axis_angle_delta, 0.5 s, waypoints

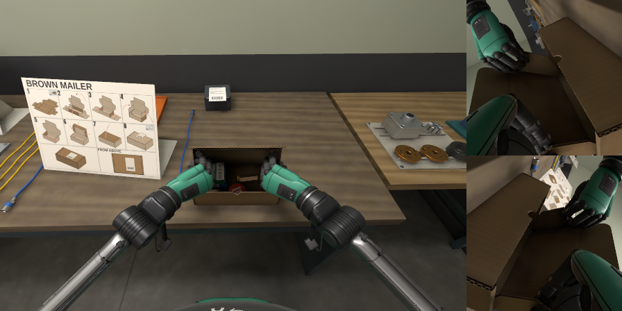R 437 -107 139, 97 -6 -23, 8 99 7, 0, tips 15 28 123, 20 39 121, 5 41 122, -12 47 122, -28 49 109. L 437 88 140, 97 8 -24, -10 99 -8, 0, tips 15 -26 123, 20 -37 120, 5 -39 121, -13 -47 122, -27 -49 109. Base. Head 0 46. Camera 94 0 550, 67 0 -74, 0 -100 0

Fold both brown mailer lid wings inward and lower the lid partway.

right position: -0.8 0.2 0.0; rotation: 0.25 0.80 0.54 2.8; gripper: 0.3; thumb: 0.0 -0.4 -0.1; index: 0.0 0.8 0.2; middle: 0.0 0.7 0.0; ring: 0.0 0.6 0.0; little: 0.0 0.6 0.0
left position: 0.1 0.0 -0.1; rotation: -0.30 0.64 -0.71 0.1; thumb: 0.4 -3.6 -1.6; index: -0.3 1.8 -1.3; middle: 0.1 0.5 -0.3; ring: 0.0 0.0 0.0; little: 0.0 0.0 0.0
base: 0.0 0.0 0.0
